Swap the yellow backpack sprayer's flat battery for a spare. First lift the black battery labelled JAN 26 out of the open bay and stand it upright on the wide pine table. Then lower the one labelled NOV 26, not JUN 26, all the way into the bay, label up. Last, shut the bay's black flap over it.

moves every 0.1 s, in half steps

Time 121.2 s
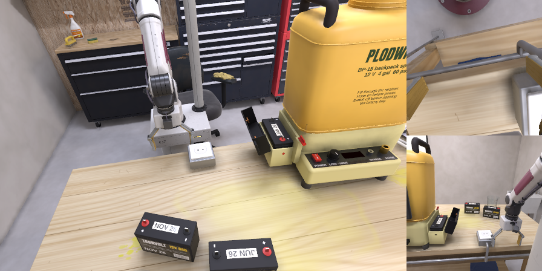C538 R458651430500600500599500515144

hold
R508494501496496498500
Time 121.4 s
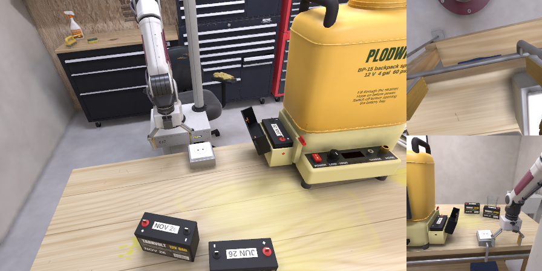C538 R458651429500600500599500515144

R522482502490490499500
R540466503480482498500
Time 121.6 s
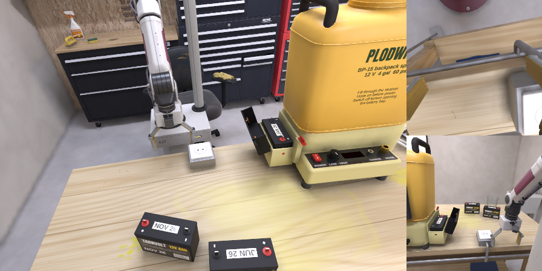C538 R460649430501600497598500518144

R558452503471474494500
R570442502465470491500
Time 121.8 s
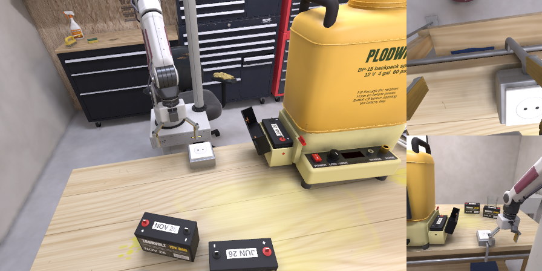C538 R464645430502599488597501526144

R579438503465468489500
R583434503465466487500
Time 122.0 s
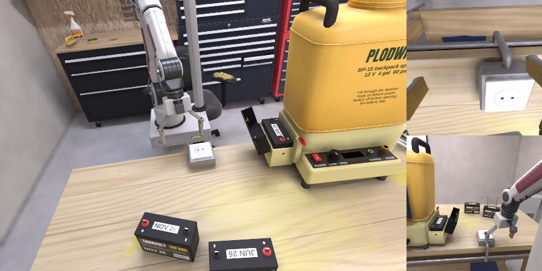C538 R471640430507597478594501534144

R585434505465466487500
R587430505465466485500
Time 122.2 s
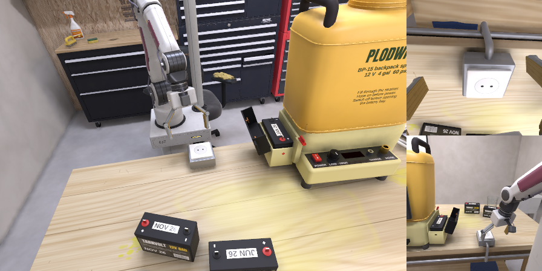C538 R476636430511595472591502541144

R591428504464466483500
R595424506466466481500
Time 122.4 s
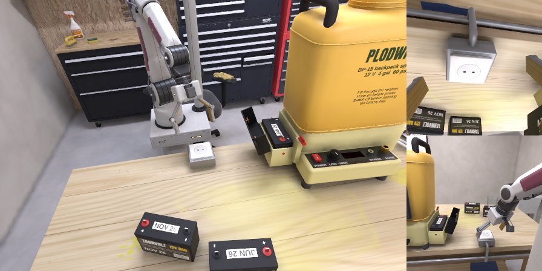C538 R485628431520590461586503551144

R599422508466466479500
R603416507466466479500
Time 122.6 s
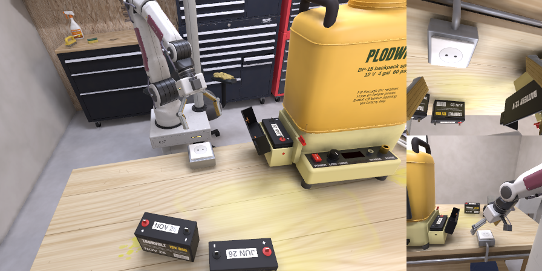C538 R493622431529585455581504559144

R609412509468466477500
R613408508470466476500
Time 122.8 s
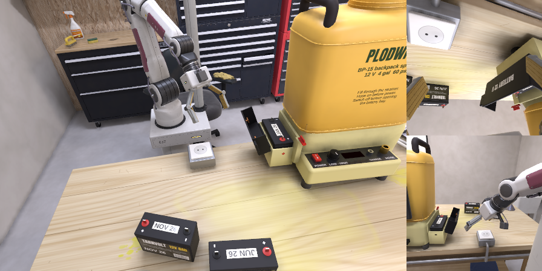C538 R500616432536580452576505565144

R617406510470468474500
R617406510472468476500
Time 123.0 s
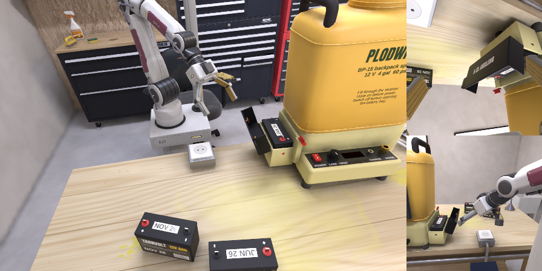C538 R512607433548571448569506572144

R619406512472470474500
R619406510474472474500
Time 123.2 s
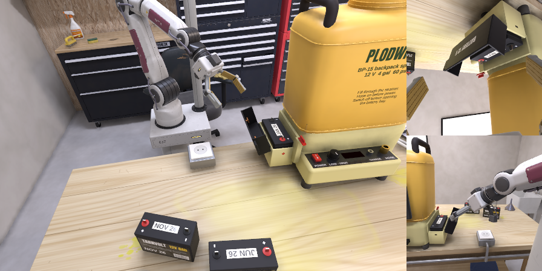C538 R521599434557564448563508577144

R621406510474472472500
R615412506472474472500
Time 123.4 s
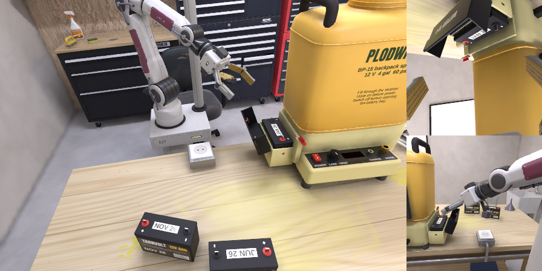C538 R531591434565555448557509581144

R608420501471476470500
R594432494472480472500
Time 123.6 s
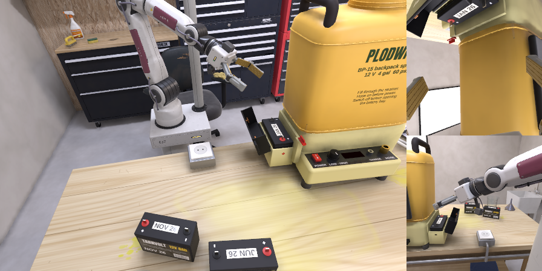C538 R538586434571548448554511584144

R577448489474482474500
R559462487478482476500
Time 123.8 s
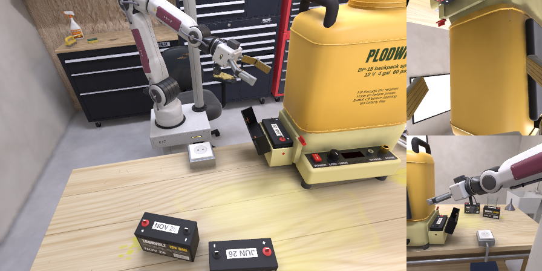C538 R546580433578536448550515585144

R545476486484482479500
R533486487493482483500
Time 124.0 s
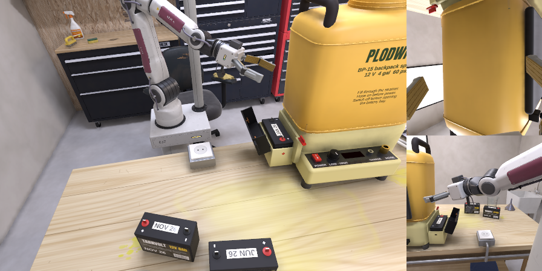C538 R550578432582529451546516587144

R525494484497480486500
R519498482501480488500
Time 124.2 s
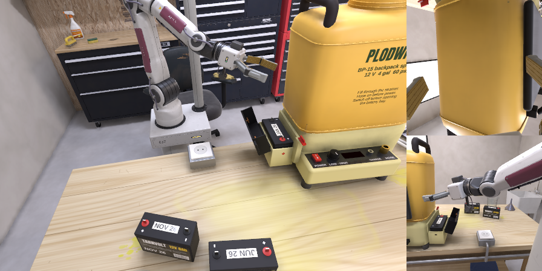C538 R551577431585527454543515589144

R514506481505478494500
R510510479510476497500
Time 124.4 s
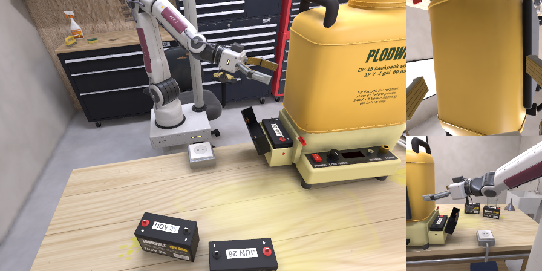C538 R553578429589525461537512592144

R506514475512474503500
R502520472515472507500
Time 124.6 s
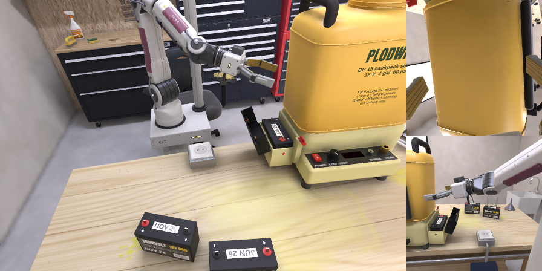C538 R554579427591526469529509595144

R497524470517470513500
R493530468520470520500
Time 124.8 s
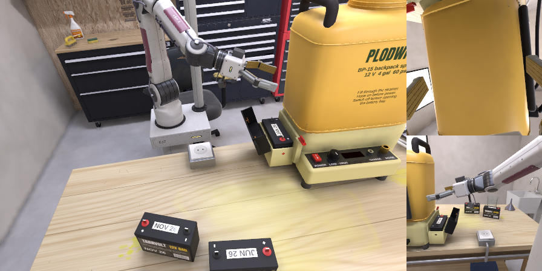C538 R554580425593529476523506597144

R489534467520470526500
R487538465519470535500
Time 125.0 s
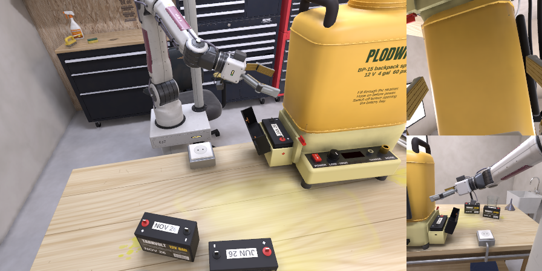C538 R553583422591539489512501599144

R487540465517472539500
R487544465514474543500
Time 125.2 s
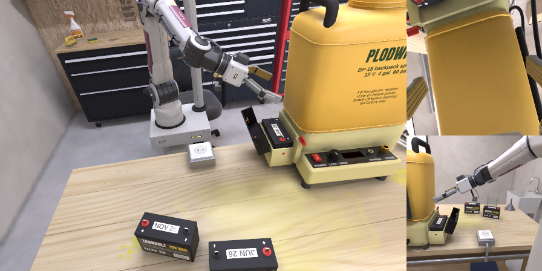C538 R552586419587549499504497600144

R489550465510476545500
R493558466506480548500
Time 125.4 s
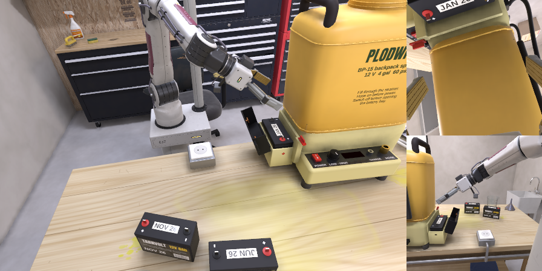C538 R551590416580560506497494600144

R499574470504484544500
R512596477501488538500
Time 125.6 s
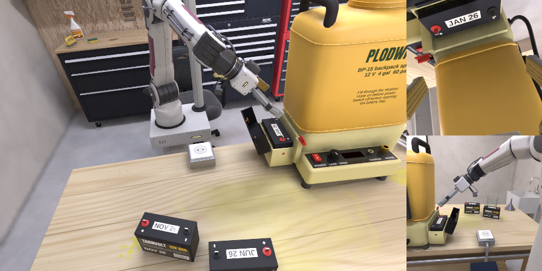C538 R551597413571570510493492599144

R521608484500492528500
R526602496
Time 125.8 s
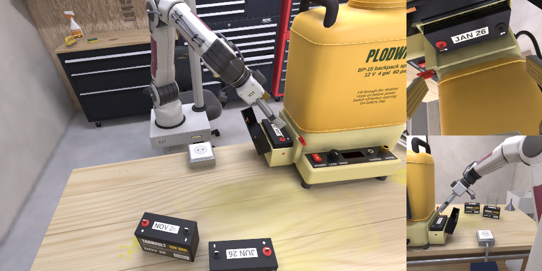C538 R552604412566574512492492599144

R520576500499498508500
R512544503
